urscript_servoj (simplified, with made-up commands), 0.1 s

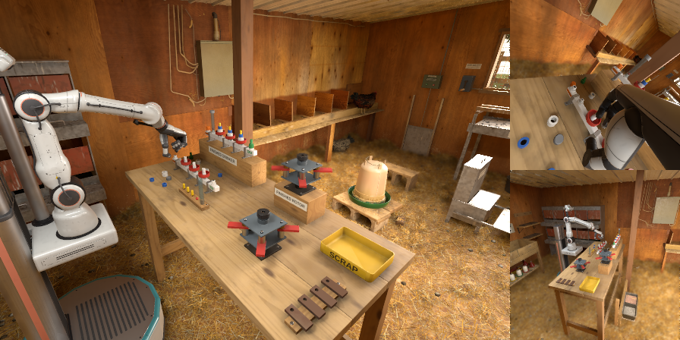R joints 0 -9 116 16 50 -61, 555 91 1009, 3 1 -100, 85 53 3, 29, tips 22 30 158, 23 100 156, 9 62 105, -14 57 94, -30 56 84. Torso joints 402. Base. Camera 76 -1236 1522, 56 72 -41, 79 -61 0
servoj([0.0008, -0.1631, 2.0265, 0.2732, 0.8667, -1.0708])
rq_move(200)
set_thumb([0.022, 0.030, 0.158])
set_index([0.023, 0.100, 0.156])
set_middle([0.009, 0.062, 0.105])
set_ring([-0.014, 0.057, 0.094])
set_little([-0.030, 0.056, 0.084])
set_torso([0.402])
set_base([0.000, 0.000, 0.0000])

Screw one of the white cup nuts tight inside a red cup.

servoj([-0.0388, -0.1676, 2.0636, 0.3381, 0.8579, -1.1470])
rq_move(205)
set_thumb([0.023, 0.031, 0.156])
set_index([0.023, 0.099, 0.156])
set_middle([0.009, 0.061, 0.105])
set_ring([-0.015, 0.057, 0.094])
set_little([-0.030, 0.055, 0.084])
set_base([0.000, 0.000, 0.0001])
